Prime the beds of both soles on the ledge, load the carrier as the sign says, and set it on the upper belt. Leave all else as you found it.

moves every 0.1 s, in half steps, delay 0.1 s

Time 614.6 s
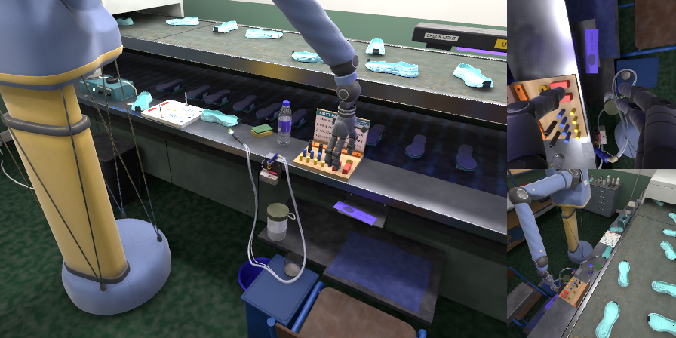C534 R587668522508600502431507428092t500442677i515556678m485557678e501504500

R484512512497488505500e522512539
R484512509498488504500e519512536
R483512511498490504500
R484510509498492504500
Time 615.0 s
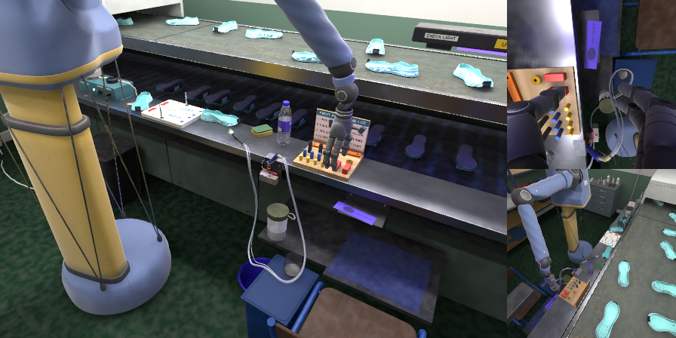C534 R584671525504600501439503421092t500442677i515556678m485557678e503504505

R485508508498492504500
R486506504501492503500
R488506505501494503500
R489504503499496502500
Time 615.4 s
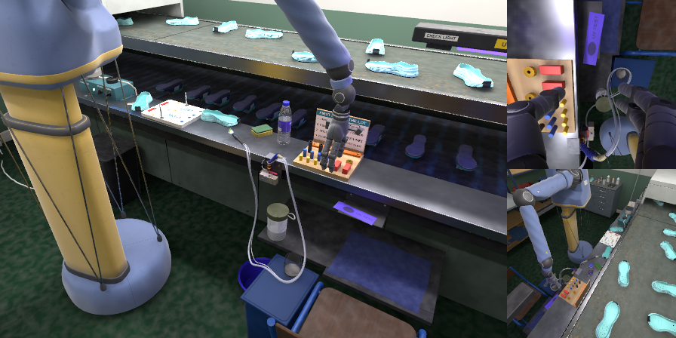C534 R581674527502600501443501418092t500442677i515556678m485557678e505505508

R492504502499496502500
R495502502e513508527
R495498502499498502500
hold
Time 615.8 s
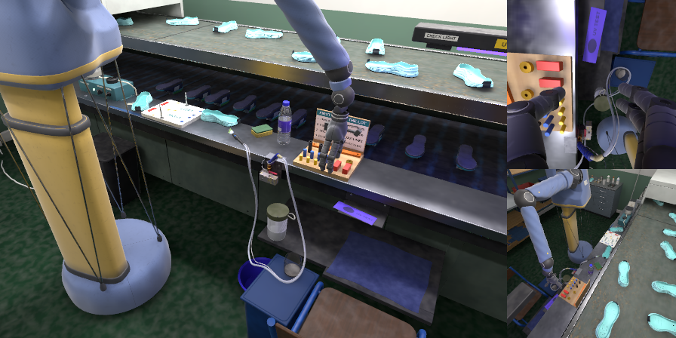C534 R580675527500600500446500416092t500442677i515556678m485557678e506505510

hold
R498498499
hold
hold
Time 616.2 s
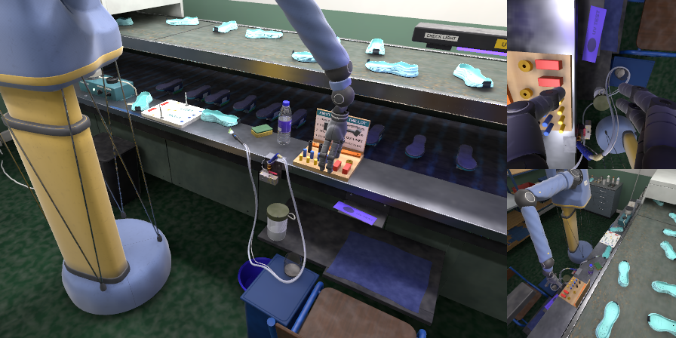C534 R580675527500600500446500416092t500442677i515556678m485557678e506505510

hold
R496496498
R495496497
hold
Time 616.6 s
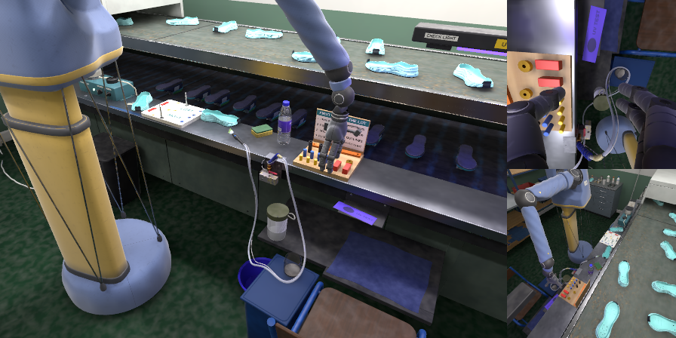C534 R580675527500600500446500416092t500442677i515556678m485557678e506505510

R496496500
hold
hold
R499482502t500507500i500493500m500493500
